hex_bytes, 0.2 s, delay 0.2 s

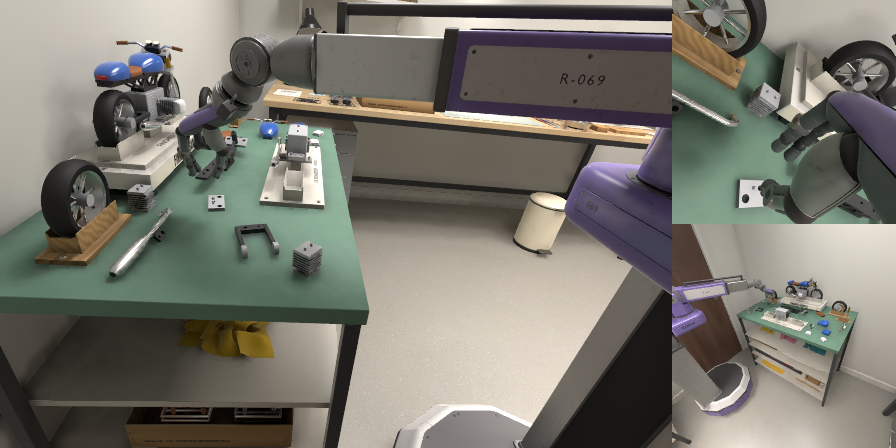R -219 249 618, 3 99 13, -98 0 21, 28, tips 15 26 122, 23 69 123, 6 69 123, -9 31 79, -18 32 70. Base. Camera 1201, 5 48 88, 99 -11 0

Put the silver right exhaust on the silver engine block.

A638207EE72A80B77BB36800800800800800800800800800800800800800800800800800800
